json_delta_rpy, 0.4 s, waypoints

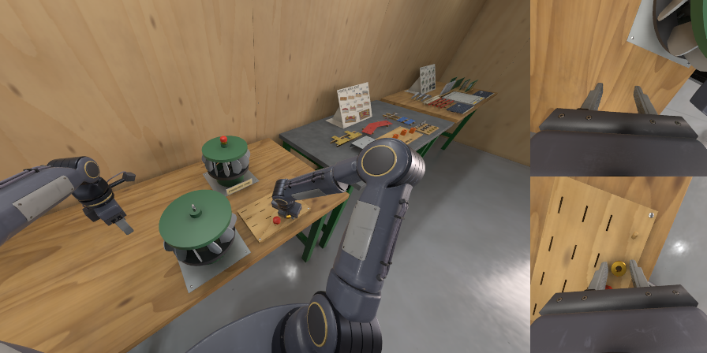R 461 -290 31, 21 -27 -94, -78 -63 0, 39. L 513 283 177, 0 0 -100, -87 -50 0, 56. Base. Camera 52 -29 672, 70 -26 -66, -35 -94 0

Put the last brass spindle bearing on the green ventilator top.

{"right": {"position": {"x": 0.5, "y": 0.2, "z": 0.9}, "rotation": {"roll": 0.0, "pitch": -0.1, "yaw": 0.0}, "grip": 0.00}, "left": {"position": {"x": 0.1, "y": -0.2, "z": 0.0}}, "base": {"forward": 0.0, "left": -0.3, "turn_left": -0.1}}
